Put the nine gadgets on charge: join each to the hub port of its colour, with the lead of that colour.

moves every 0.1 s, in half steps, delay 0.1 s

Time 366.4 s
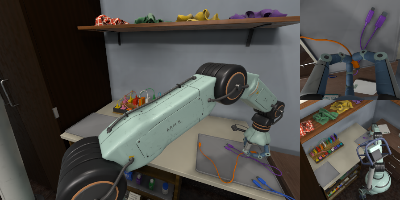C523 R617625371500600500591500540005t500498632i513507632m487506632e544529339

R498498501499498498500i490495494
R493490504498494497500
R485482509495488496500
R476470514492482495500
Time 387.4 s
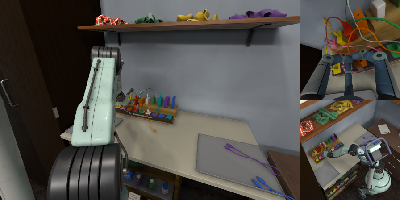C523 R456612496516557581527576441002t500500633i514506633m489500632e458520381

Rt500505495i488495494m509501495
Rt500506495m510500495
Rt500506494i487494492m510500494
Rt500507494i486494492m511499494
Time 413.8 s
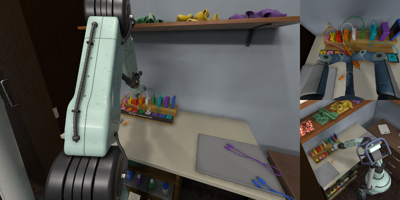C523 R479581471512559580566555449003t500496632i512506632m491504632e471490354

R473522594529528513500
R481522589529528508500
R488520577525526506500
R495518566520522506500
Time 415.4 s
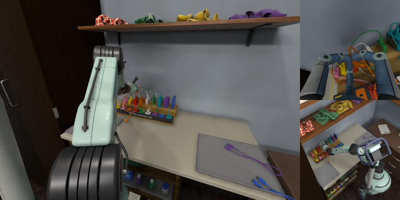C523 R474588505539532586535581454003t500496632i512506632m491504632e460519381

R510520520502502499500
R515530528503502501500
R515536533504502500500
R516534535504502500500
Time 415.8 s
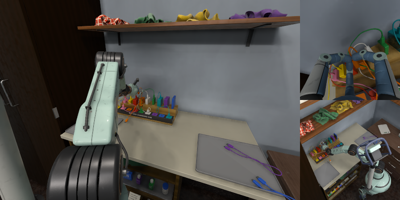C523 R477592510541531586534582454003t500496632i512506632m491504632e460525384

R516528537507502500500
R517524539509502499500
R517518539512502500500i492496496m507497496
R516512537512502500500i493497496
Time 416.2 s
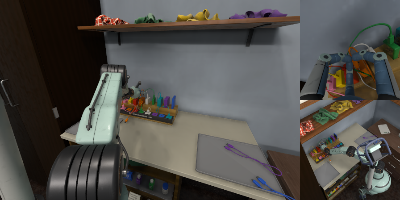C523 R480599518543527586534584457003t500496632i512506632m491504632e461538389

R513508529507502500500m506497496
R507506519505502501500
hold
hold
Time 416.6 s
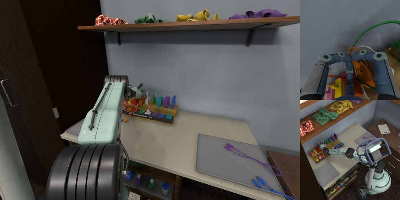C523 R483601524544522587532586462003t500496632i512506632m490504632e462549392

R500500500t500503498i495498497m505498497
hold
hold
R501502497
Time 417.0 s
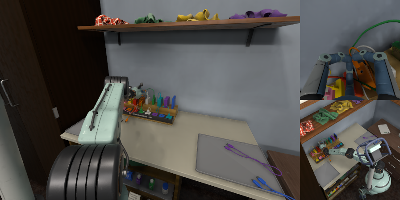C523 R483601524544522587532587462003t500496632i512506632m490504632e462550392

R500506496
R500508493
R500508496i494497497m506498497
R501508502t500504497i493497496m506497496
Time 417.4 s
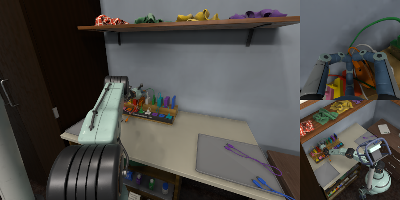C523 R483602523544521587532587462003t500496632i512506632m490504632e462549392

R500510504
R500508504m507497496
R500506504
R500508504
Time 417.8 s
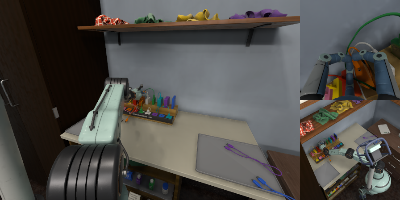C523 R483603524544521587532587462003t500496632i512506632m491504632e462551392

R500508504i493497496
R499508505t500505496i492497495m507497495
R500498500t500506495i490496494m509496494
hold
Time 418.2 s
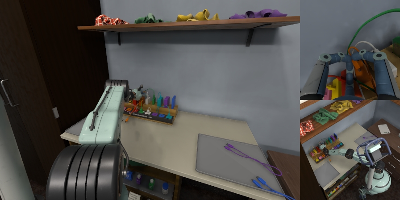C523 R483605525544522587532587462002t500496632i513505632m491504632e462554393

Rt500506496
hold
R500500500
hold
R500502500t500504497i493497496m506497496
R500506500
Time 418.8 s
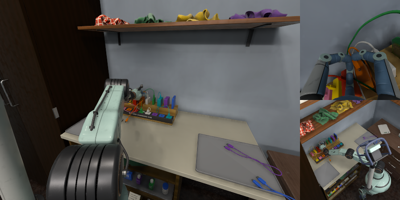C523 R483604525544522587532587462002t500496632i512506632m491504632e462553392

R498508497
R495510491497498502500i492497496m507497496
R492510486490496506500t500506496i491497495m508497495
R492512484483494510500t500507495i490497494m509497494
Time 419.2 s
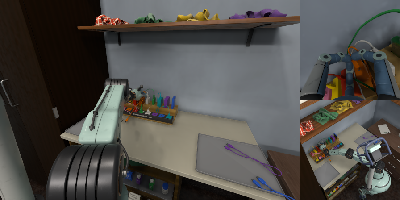C523 R483604524544522587532587462003t500495633i513504632m491503632e462551392

R493512485479490515500
R494512487479488520500t500506496i491499495m507498495
R497514490480486521500i489499495m508498495
R500514496484486519500t500507495i488498493m508497494
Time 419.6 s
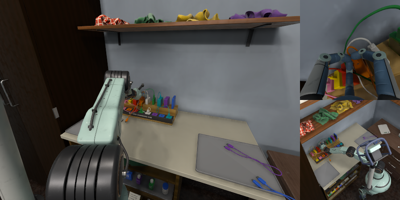C523 R481605521535537586527584453003t500495633i514503633m491503632e464542390

R501510497487486517500
hold
hold
Rt500508494i486498492m509496493
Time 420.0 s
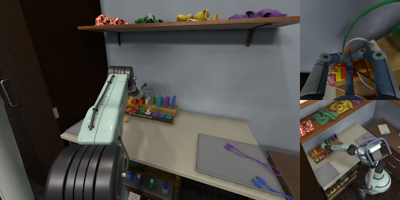C523 R481606520523547585522583448003t500495633i515503633m492503632e468538389

R500514500t500510493i484497490m511495491
R500520500i484496489m512495490
R500524500t500511492i483496489m513494490
R500528500i482496488
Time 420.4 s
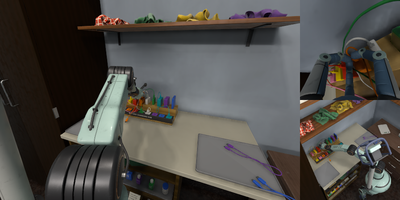C523 R481606520523547585522583448003t500495633i515502633m492503632e468539389

R500532500t500512491m514494489
R499502503498500501500i481496487m514494488
Rt500514490i480496487m515494488
R501504502
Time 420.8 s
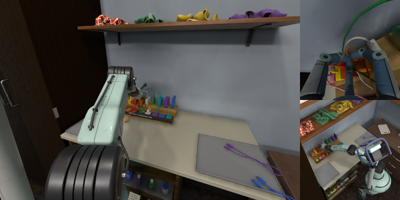C523 R481606520523547585522583448002t500496632i515502632m493502632e468539389

Rt500513490i479494485m515493486
hold
R500506500t500514489i478493484m517492485
R500500500500500500500i477493483m517492484
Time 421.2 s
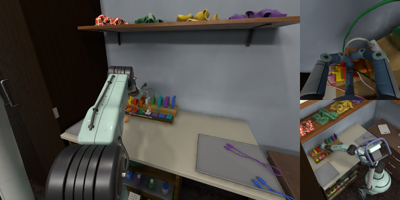C523 R481606520523547585522583448002t500496632i514503632m492503632e468539389

Rt500515488m518491483
R500502500i476492481m519490482
hold
R500500500t500515487
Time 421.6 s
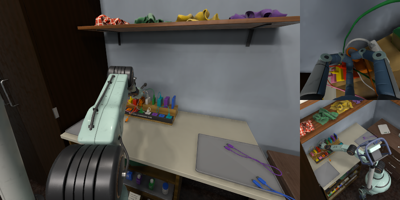C523 R481606521523547585522583449001t500497632i514503633m492503632e468539389

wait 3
Ri477490481
Rt500512490i479492484m516491485
Rt500500495i488497492m507497493
Rt500489500i499502498m496503499
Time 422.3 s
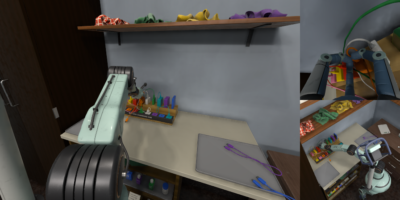C523 R481606521523547585522583449001t500497632i514503633m492503632e468539389

Rt500485502i502504500m493505501
Rt500486502i502505500m493506502
Rt500491501i502506501
Rt500498500i501506501
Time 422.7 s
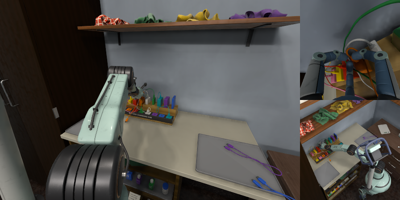C523 R481606521523547585522583449016t500483633i515505632m487507632e468538389

Rt500501500i500506501
R500504496t500502500
R499504491498500501500i500505502
R496500486497500502500i500506502
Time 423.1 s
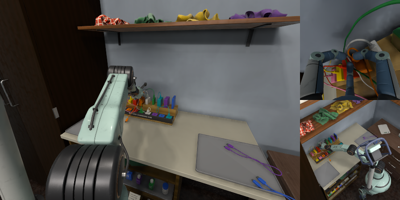C523 R481605520523547585522583449020t500482633i516507632m485509632e468538389

R493492481i499505502
R493480476i500499500
R494478471i500497499
R495480473i500497499
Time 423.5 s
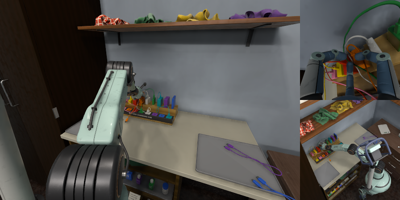C523 R479604516522548585522582447021t500482633i516512634m485509633e468532387

R494484478
R496490486
hold
hold
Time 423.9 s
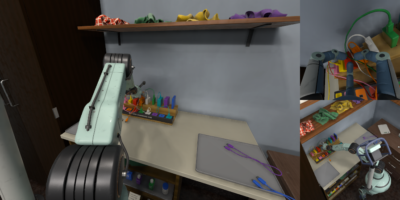C523 R478600511522548585522582447020t500482633i516510633m485509633e467525384

hold
hold
R497494495t500498500i501500500m498501500
R493486485498498501500
R490482476496494500500
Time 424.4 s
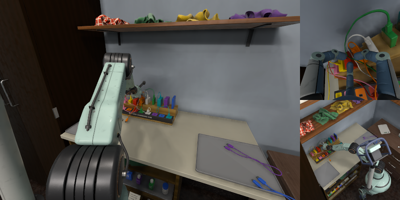C523 R478600511523548585521582447021t500482633i516509633m484509632e467525384

R488484468490488499500
R485488460484478500500
R484494454479470501500
R482502450477460500500
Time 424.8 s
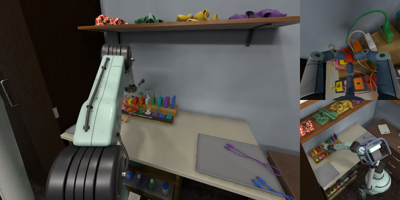C523 R475596504515554583527578444023t500480633i517510633m483510633e468516379

R480510447473450502500
R481522449471444501500
R482532455467440499500
R481536458463440492500
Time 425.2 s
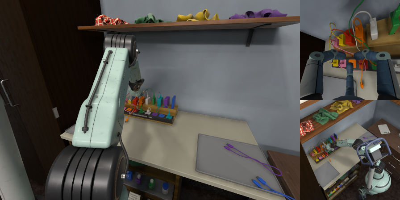C523 R470598493488569572547568443023t500480633i517510633m483510633e474510375

R482536459458446485500
R481536460458452476500
R479536461457460468500
R476536461459470464500
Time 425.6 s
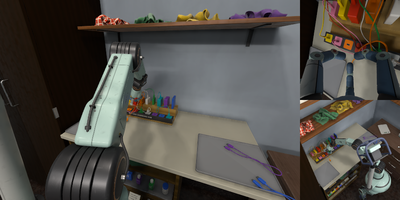C523 R465607483473588540575545451023t500480633i517510633m483510633e476517379

R476538461465478465500
R477540462470484469500
R479538466477490477500
R483534468483492484500
